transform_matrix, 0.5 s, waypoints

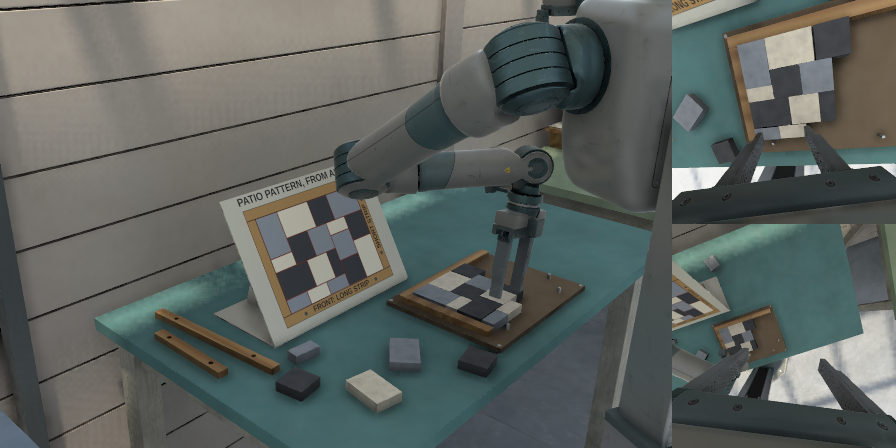R 499 -160 1358, 0 0 -100, 0 -100 0, 128. L 319 58 957, -8 16 -98, 44 -88 -18, 73. Base. Camera -786 847 1628, 87 -32 -38, -35 -94 1
right matrix: 1.000 0.000 -0.003 0.499 0.000 -1.000 0.001 -0.160 -0.003 -0.001 -1.000 1.358; gripper: 0.128
left matrix: 0.894 0.440 -0.080 0.319 0.448 -0.880 0.160 0.058 0.000 -0.179 -0.984 0.957; gripper: 0.073
base: 0.000 0.000 0.000

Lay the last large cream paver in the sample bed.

right matrix: 1.000 0.000 -0.002 0.498 0.000 -1.000 -0.001 -0.157 -0.002 0.001 -1.000 1.358
left matrix: 0.929 0.337 -0.155 0.282 0.341 -0.940 0.002 0.189 -0.145 -0.054 -0.988 0.967
